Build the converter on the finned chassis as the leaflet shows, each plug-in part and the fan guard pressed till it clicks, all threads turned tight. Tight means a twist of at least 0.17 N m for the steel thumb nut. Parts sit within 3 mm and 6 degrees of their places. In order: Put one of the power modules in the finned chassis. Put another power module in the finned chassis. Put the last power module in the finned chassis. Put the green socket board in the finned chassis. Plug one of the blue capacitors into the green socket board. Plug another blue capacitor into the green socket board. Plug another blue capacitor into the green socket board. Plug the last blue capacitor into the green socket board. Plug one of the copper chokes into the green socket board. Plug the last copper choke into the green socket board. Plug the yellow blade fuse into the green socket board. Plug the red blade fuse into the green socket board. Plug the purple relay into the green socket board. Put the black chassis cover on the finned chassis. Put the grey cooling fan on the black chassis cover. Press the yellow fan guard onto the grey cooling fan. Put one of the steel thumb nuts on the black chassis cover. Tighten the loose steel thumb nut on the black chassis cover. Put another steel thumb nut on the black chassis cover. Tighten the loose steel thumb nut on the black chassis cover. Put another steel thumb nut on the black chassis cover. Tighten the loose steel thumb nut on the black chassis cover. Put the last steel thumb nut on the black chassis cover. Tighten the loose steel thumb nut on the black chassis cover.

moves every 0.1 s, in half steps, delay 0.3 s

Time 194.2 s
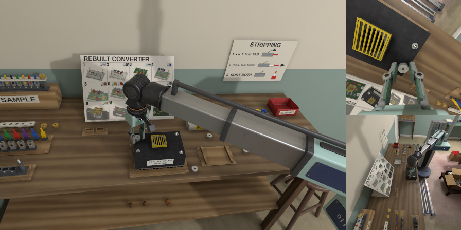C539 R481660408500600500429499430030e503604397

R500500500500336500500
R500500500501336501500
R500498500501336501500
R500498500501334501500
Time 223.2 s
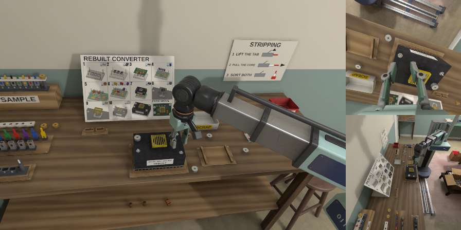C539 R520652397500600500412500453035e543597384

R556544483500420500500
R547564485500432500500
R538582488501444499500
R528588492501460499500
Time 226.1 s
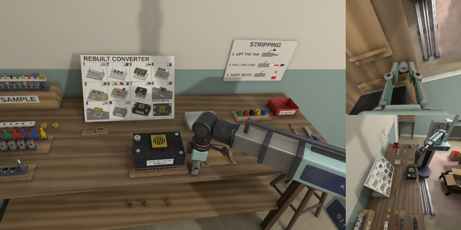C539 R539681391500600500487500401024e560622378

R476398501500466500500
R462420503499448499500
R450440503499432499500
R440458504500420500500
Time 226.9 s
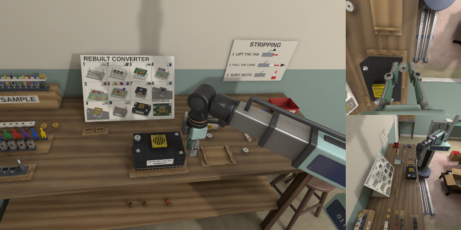C539 R530654391500600500528500404024e553600379

R432492504500408500500
R431492503500408500500
R431492503500408503500
R432492504500408503500
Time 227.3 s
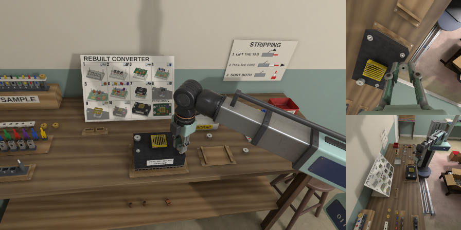C539 R521652392501600500565499424024e542598380

R432492504499408501500
R431492506500408500500
R429492504500408500500
R429492504500408500500
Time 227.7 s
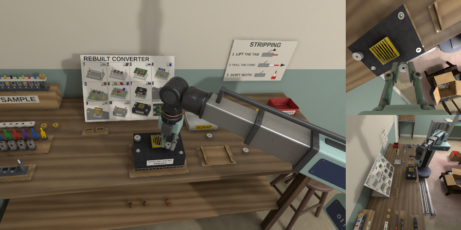C539 R509651393500600500595500470024e532596381

R432492504501410501500
R432492504501410501500
R432494504501410501500
R435502504500414500500
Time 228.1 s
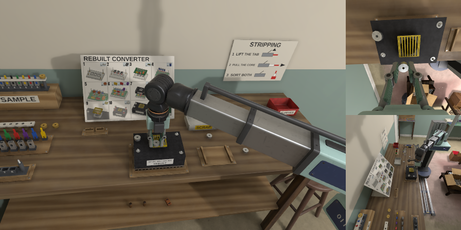C539 R498650393500600500598500519024e521595382

R440512504500422500500
R458530502500444500500
R473542501500464500500
R489538500
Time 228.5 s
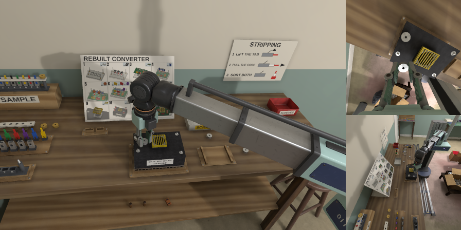C539 R489649394500600500582500558024e511594383

hold
hold
hold
hold
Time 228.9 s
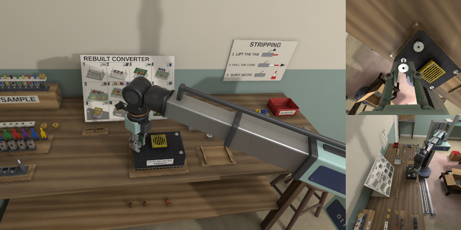C539 R483655394500600500564500577024e506599384

R500510503
R500518503
R500522503
R500520503
R500516500
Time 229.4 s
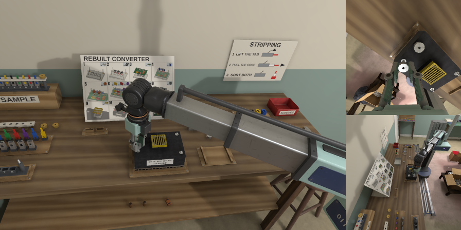C539 R483656394500600500564500577024e506600384

R500516500
hold
hold
hold
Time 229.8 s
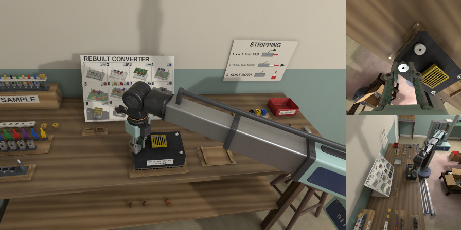C539 R483659395500600500564500577024e506603384

R500506500499548499500
R500506500497598500500
R500506500499640501500
R501506499500658500500
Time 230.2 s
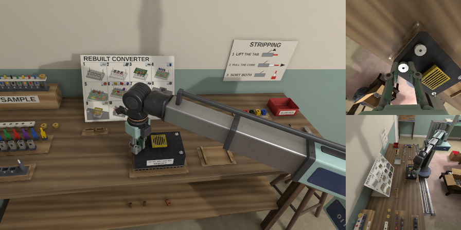C539 R483660395500600501564500577024e506604384

R501506499500664500500
R501506499500666500500
R501506499500666500500
R501506499500668500500
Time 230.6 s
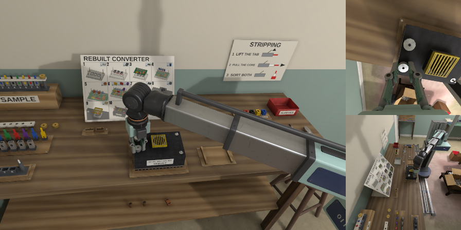C539 R483660395500600500596500529024e506604384

R501506499500668500500
R501506499500668500500
R501506499500666500500
R501506499500666500500
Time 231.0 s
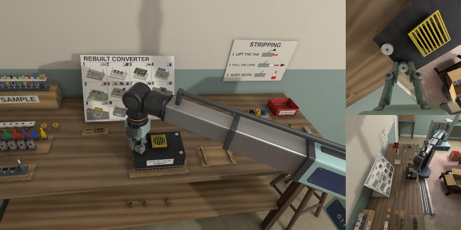C539 R483660395500600500583500444023e505604384

R501506499500666500500
R501506499500668500500
R501506499500668500500
R501508499500668500500
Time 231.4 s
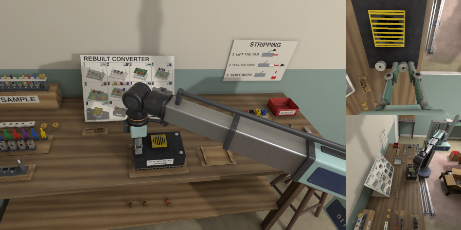C539 R483660395500600500509500400023e505604384

R501508499500666500500
R501508499500666500500
R501508499500666500500
R501508499500668500500
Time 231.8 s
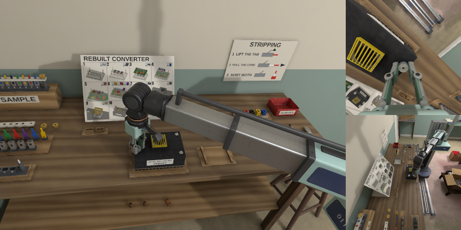C539 R483660395500600500428500431023e505604384

R501508499500668500500
R501508499500668500500
R501508499500666500500
R501508499500666500500
